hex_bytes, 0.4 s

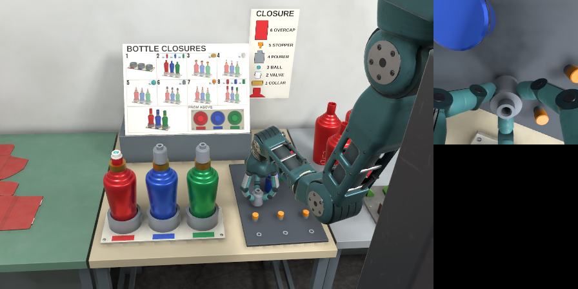R 141 789 962, 0 100 0, 5 0 -100, 27, tips 0 -21 151, 19 11 152, -20 12 151. Base. Camera 839, 1 54 84, 100 -2 0

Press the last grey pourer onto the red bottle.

63374B4DC800800800EA580079885E86383E88979183D88A800800800
